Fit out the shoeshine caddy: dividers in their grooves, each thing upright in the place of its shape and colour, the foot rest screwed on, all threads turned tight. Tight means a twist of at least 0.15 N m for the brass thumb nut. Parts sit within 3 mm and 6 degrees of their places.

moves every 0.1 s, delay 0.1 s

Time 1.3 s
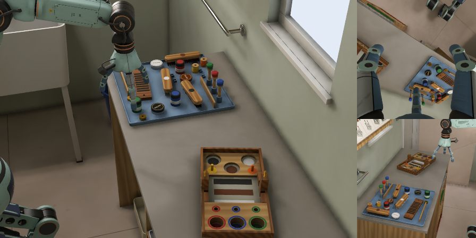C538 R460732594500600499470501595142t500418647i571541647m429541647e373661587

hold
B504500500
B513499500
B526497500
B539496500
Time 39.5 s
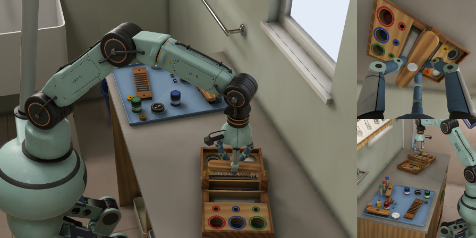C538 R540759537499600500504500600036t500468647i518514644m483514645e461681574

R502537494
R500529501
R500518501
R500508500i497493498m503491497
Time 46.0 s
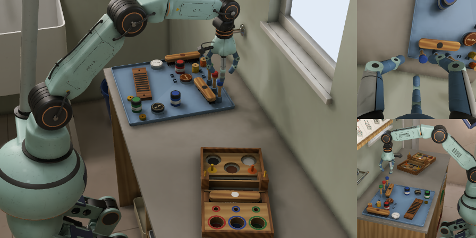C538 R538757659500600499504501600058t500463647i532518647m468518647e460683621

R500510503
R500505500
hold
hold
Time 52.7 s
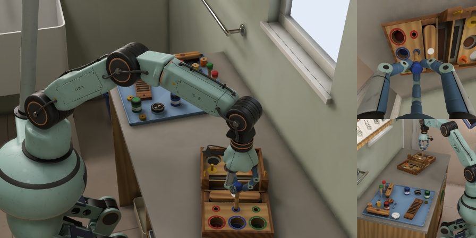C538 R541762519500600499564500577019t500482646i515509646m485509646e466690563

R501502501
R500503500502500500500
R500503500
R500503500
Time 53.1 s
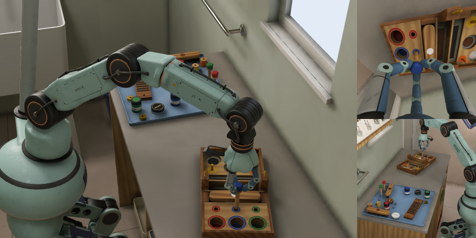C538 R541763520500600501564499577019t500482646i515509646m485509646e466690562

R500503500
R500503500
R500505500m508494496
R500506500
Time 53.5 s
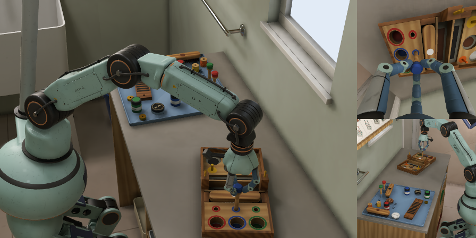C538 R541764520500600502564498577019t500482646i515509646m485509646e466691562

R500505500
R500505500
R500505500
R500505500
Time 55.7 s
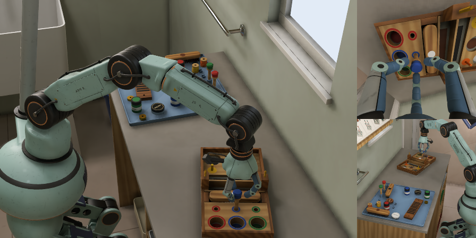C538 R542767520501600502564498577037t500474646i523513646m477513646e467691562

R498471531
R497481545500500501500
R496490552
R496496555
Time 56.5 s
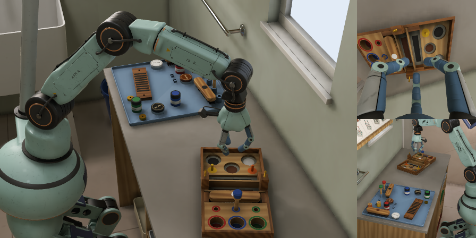C538 R539755556500600500564499577037t500474646i523513646m477513646e457675582

R496499555
R496500555
R496500554
R496499554500499500500
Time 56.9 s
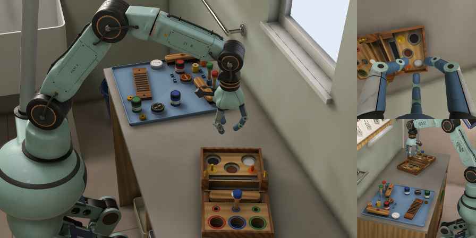C538 R537754581500600500564499577037t500474646i523513646m477513646e453671592

R496499555
R497500555
R497500554
R496499554
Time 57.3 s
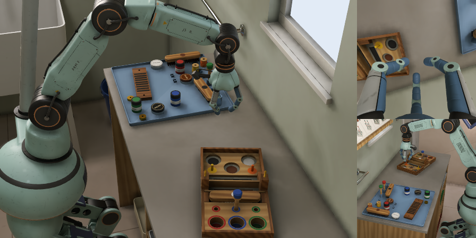C538 R535754605501600500563500577037t500474646i523513646m477513646e450670600

R496499555
R496500555
R497500554
R497500555
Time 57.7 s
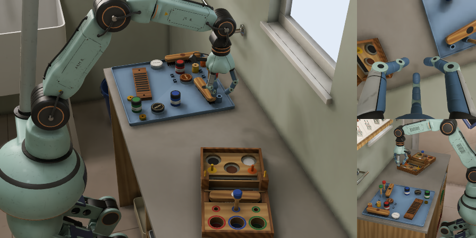C538 R534754629501600500563500577037t500474646i523513646m477513646e451671607

R497499555
R496499555
R496500554500499500500
R496500554
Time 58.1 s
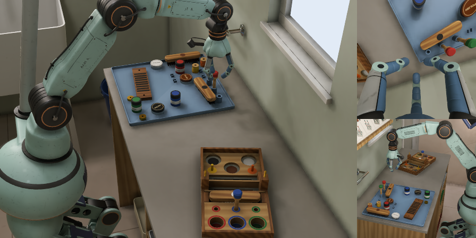C538 R532753654501600500563500577037t500474646i523513646m477513646e454676616

R497501555
R497502555
R497507551
R497514543
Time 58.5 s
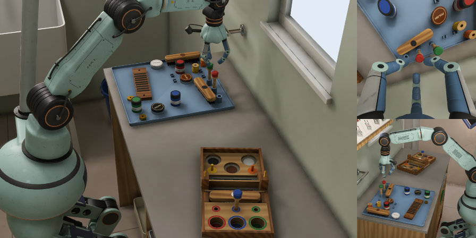C538 R530754678501600499563500578037t500474646i523513646m477513646e458685629

R498517530
R500516514
R501511504
R500506500
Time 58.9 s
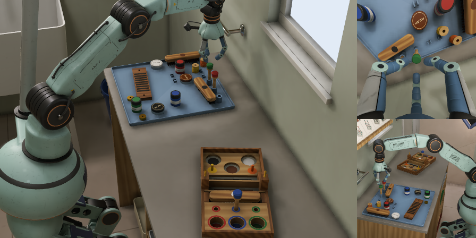C538 R529760691501600499563500578037t500474646i523513646m477513646e461694637

hold
hold
hold
hold
R500506500500499501500
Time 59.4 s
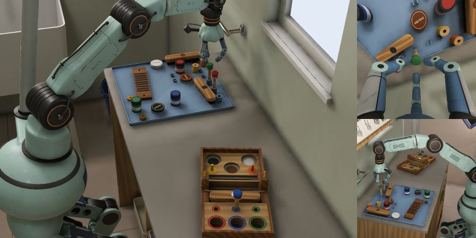C538 R529762691501600500563499578037t500474646i523513646m477513646e461694637

R500512499
R500515499
R500515500
R500511500
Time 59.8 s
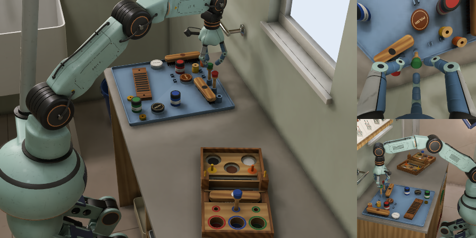C538 R529766691500600500562500578037t500474646i523513646m477513646e461694637

R500507500
R500504500
hold
hold
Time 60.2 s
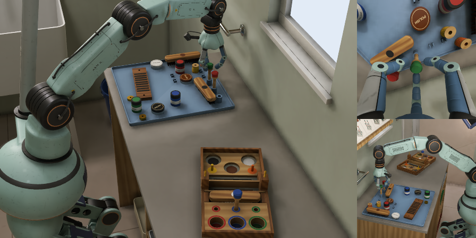C538 R529770691500600500562500578037t500474646i523513646m477513646e462695637

hold
Rt500511500i491495500m509495500
hold
Rt500501500i498499500m502499500
Rt500504498i494497497m506497497
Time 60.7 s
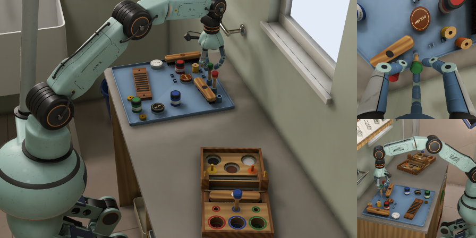C538 R529770691500600500562500578023t500481647i518510646m482510646e462695637

Rt500507496i490495495m510495495
Rt500509496i489494495m511494495
R500496500t500507497
R500489500
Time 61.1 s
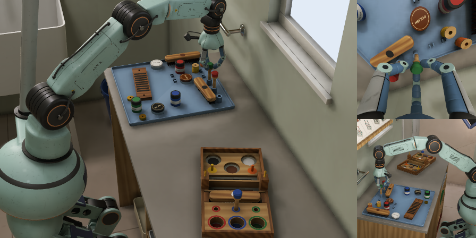C538 R529770691500600500562500578020t500482645i516509645m484509645e462695637

R500482500
R499479500
R496475493
R490472481
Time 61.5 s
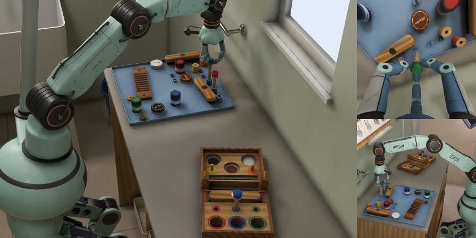C538 R529763691500600500562500578019t500482645i515509645m485509645e461694637

R487474467
R486481455
R487489449
R488496448
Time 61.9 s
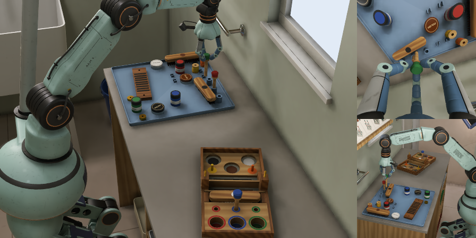C538 R524753678501600500562499578019t500482645i515509645m485509645e454680627

R489499448
R490500447
R491501447
R492502447
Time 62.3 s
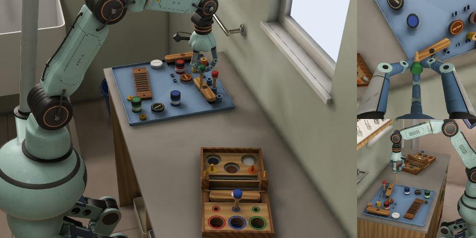C538 R519752655500600500562499578019t500482645i515509645m485509645e444668614

R494502447
R496501446
R497501446
R499502446
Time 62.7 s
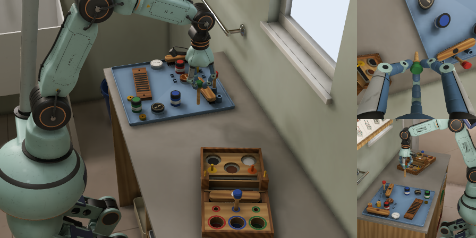C538 R517752631500600501562500579019t500482645i515509645m485509645e438663605

R501502446
R504501447
R506501447
R508502447
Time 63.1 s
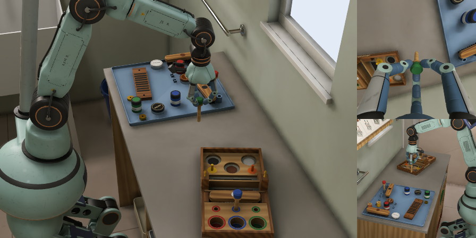C538 R517753607500600501562500579019t500482645i515509645m485509645e435661600

R511502448
R514502448
R516502448
R518502449
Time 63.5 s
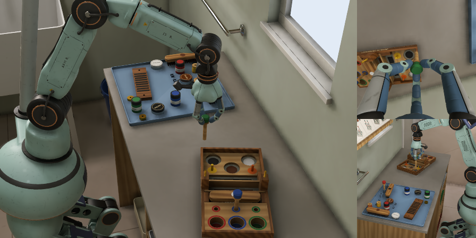C538 R522754584499600501562500579019t500482645i515509645m485509645e440663594

R520502450
R522502451
R524502451
R525502452
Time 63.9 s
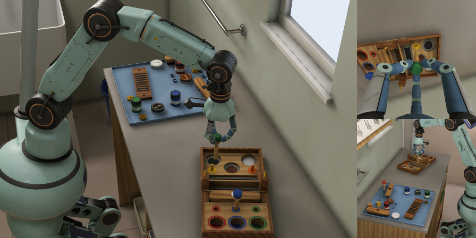C538 R530755561499600500562500579019t500482645i515509645m485509645e450669586

R526502453
R527502454
R529502453
R530502453
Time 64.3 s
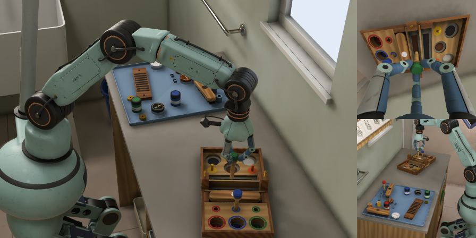C538 R541755541499600500562501579019t500482645i515509645m485509645e462682574

R526503461
R519505473
R514506482
R512505486
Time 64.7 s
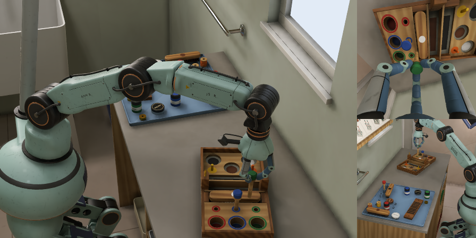C538 R552757524499600500562501578019t500482645i515509645m485509645e474703561

R508504491e511547485
Re503520494
R500500500
hold
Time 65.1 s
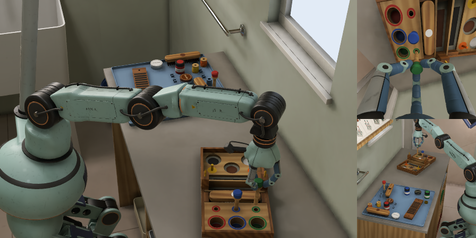C538 R555758520499600500562501578019t500482645i515509645m485509645e479720554

hold
hold
R501503501e496489504
R500507501e495480507
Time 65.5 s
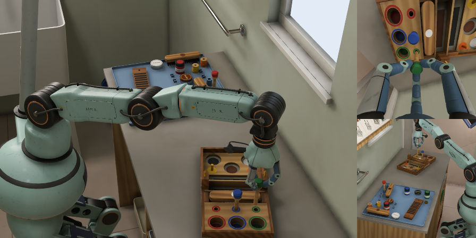C538 R555759520499600500562501578019t500482645i515509645m485509645e479720554

R501507500e497494503
R503506498e501510499
R503504498e502512498
Re501508499
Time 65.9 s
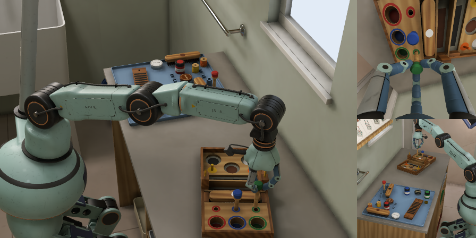C538 R555761520499600500562501578019t500482645i515509645m485509645e479718555

hold
R500500500
hold
hold
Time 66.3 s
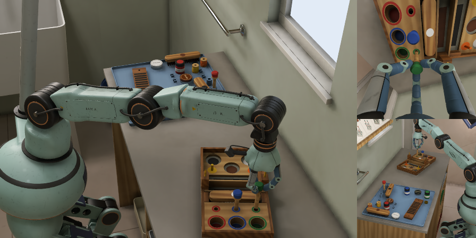C538 R556762520499600500562501578019t500482645i515509645m485509645e479720554

hold
R500501500500500499500
R500502500
R499502500500500499500
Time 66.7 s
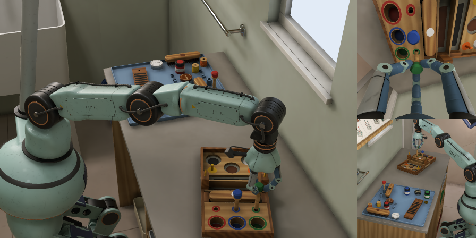C538 R556762520500600500562500578019t500482645i515509645m485509645e478717555

R500503500
R500503500
R500503500
R500504500
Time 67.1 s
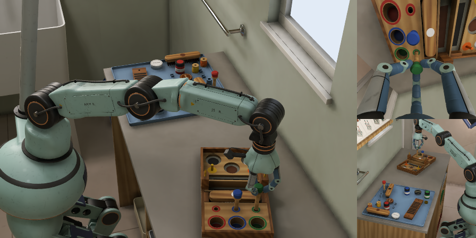C538 R556764520501600500562500578019t500482645i515509645m485509645e477713556

R500505500
R500505500
R500505500
R500505500
